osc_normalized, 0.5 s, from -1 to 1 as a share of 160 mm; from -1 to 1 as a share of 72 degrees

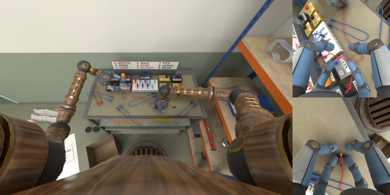R 499 -126 38, 1 0 -100, -20 98 0, 34, tips 0 -27 179, 27 0 179, 0 26 179, -26 0 178. L 624 216 216, 2 -68 -73, -100 -3 1, 58, tips 0 39 179, 38 0 179, 0 -39 179, -38 0 178. Base. Head 0 60. Camera 102 1 918, 50 0 -87, 0 -100 0

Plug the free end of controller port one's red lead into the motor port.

[0.000, 0.001, -0.002, 0.000, 0.000, 0.000, 0.65, 0.000, 0.000, 0.000, 0.000, 0.000, 0.000, 0.000, 0.000, 0.000, 0.000, 0.000, 0.000, -0.060, 0.030, 0.011, -0.018, -0.013, -0.013, 0.40, 0.000, 0.000, 0.000, 0.000, 0.000, 0.000, 0.000, 0.000, 0.000, 0.000, 0.000, 0.000, 0.000, 0.000, 0.000, 0.000, 0.000]
